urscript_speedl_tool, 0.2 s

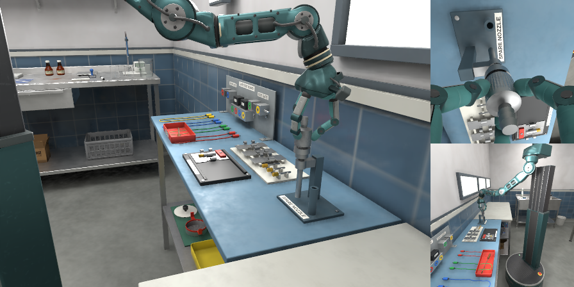R 206 217 711, -18 98 6, -94 -19 27, 30, tips 0 -24 151, 20 12 151, -20 12 151. Base. Camera 406, 0 32 95, 100 0 0

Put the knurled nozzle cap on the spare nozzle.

speedl(in_tool([-0.001, 0.003, 0.003, 0.01, -0.23, 1.19]), a=5)
rq_move(228)
set_thumb([0.000, 0.000, 0.000])
set_index([0.000, 0.000, 0.000])
set_middle([0.000, 0.000, 0.000])
set_base([0.000, 0.000, 0.00])
